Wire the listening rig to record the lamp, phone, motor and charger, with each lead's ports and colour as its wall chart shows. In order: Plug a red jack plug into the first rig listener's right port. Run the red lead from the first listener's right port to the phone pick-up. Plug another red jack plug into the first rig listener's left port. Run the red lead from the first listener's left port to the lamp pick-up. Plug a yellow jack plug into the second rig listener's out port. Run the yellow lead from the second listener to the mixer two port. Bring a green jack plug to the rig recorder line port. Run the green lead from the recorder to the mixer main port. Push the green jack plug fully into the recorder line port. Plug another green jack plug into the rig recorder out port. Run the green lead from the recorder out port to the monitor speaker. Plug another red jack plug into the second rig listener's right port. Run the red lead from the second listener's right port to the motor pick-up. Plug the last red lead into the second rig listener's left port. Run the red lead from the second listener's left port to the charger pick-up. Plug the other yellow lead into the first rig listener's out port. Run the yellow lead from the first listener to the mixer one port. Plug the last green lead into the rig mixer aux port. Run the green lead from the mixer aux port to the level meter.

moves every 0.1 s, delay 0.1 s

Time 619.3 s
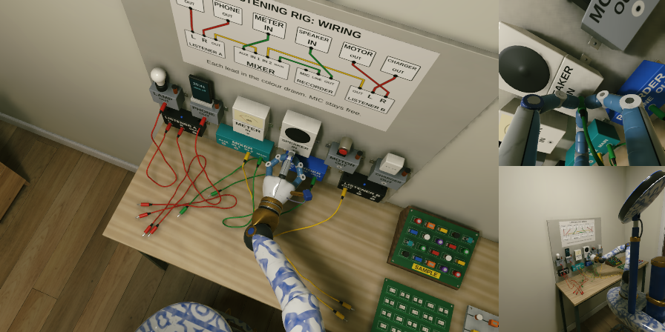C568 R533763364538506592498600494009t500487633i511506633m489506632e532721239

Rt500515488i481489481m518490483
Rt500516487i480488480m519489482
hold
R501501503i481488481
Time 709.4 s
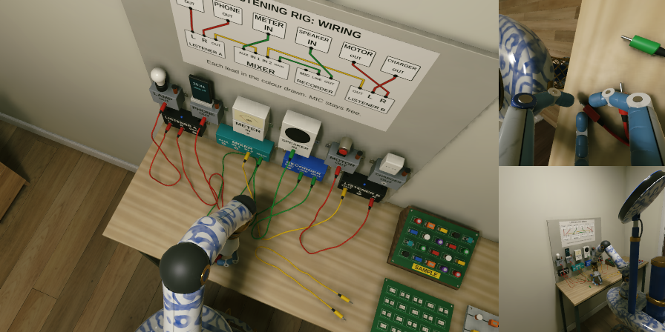C568 R476818301463583458555556562025t500479632i518510632m482510632e471705280

R504500502500501500500i501502501
R508501505500503500500
R510502506500503500500
R509502505500502500500i500502501
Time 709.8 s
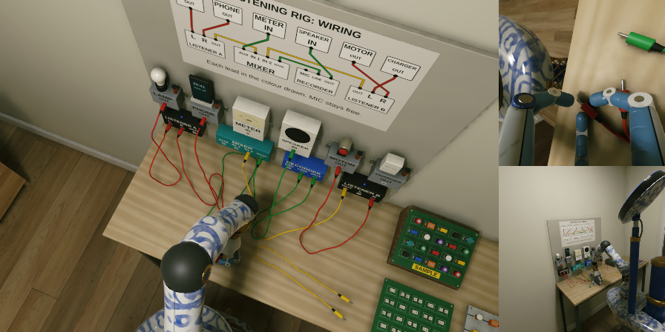C568 R478818302462583459556556561026t500479632i519510632m482511632e472706281

R505502503500502500500
R502501502i499503501
hold
hold
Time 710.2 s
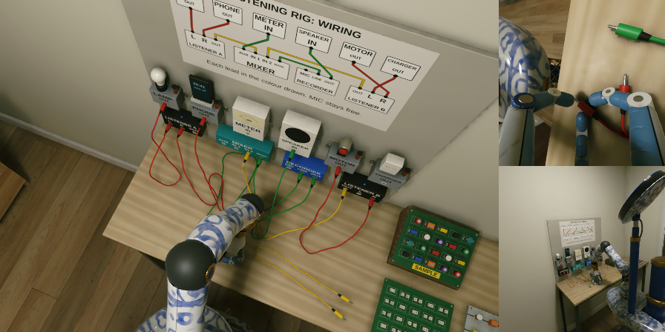C568 R480818303461583460557556560026t500479632i519510633m482511632e474707282

hold
hold
R505500501499495500500i500502500
R508501502499492500500t500503500i497499500m502499500
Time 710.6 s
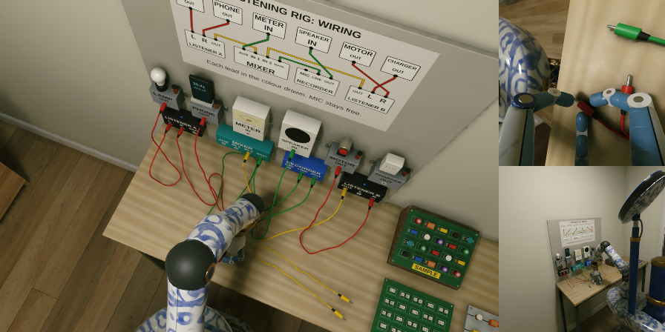C568 R480818303461583460558556560026t500479632i518511633m482511633e474707282

R506503501500494500500t500508500i495497499m507496500
R502505500t500505500m504497500
R500504500t500504500i495498500m504497500
Rt500503500i496499501m504498500
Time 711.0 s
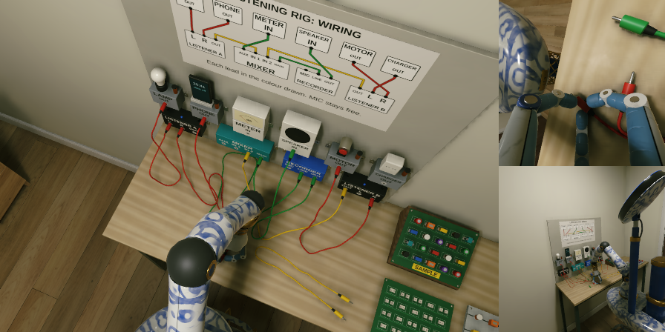C568 R483819304464583457552556564015t500485632i514507632m486508633e474709284

Rt500504500i496499501m504498500
Rt500500499i498501499m502500499
Rt500501498i496499496m504498496
hold
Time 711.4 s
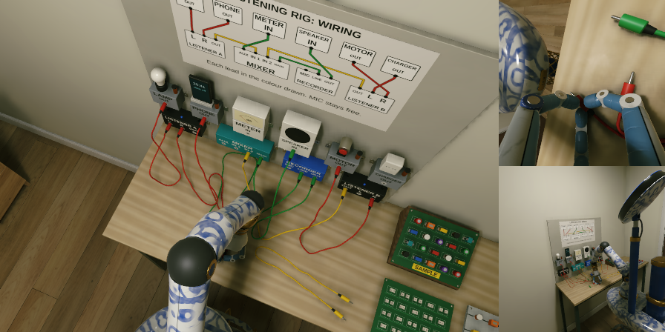C568 R483820304464583457552556564010t500487632i512505633m488506633e474709284

R500500500t500502499i495499497m505498497
R500495500499501500500t500502499i494499497m506498497
R500489500499501501500i493499496m507498496
R500486500500501501500t500502499i492498495
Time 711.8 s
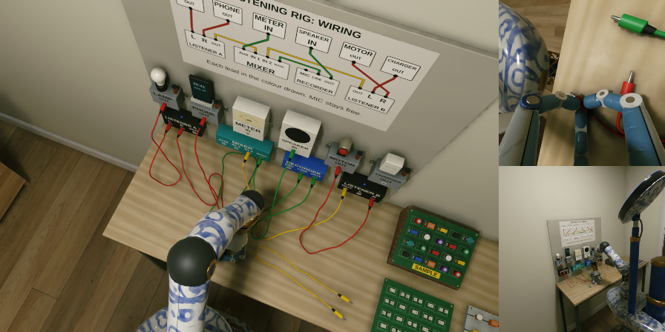C568 R483819304464583457553556564009t500488631i512505632m488505632e474708283

R501486501500501501500m508497495
R500485501500502502500t500502499i491497494m509497494
R500482502500503503500i490497493m510496493
R500480503500504504500t500502499i489497493
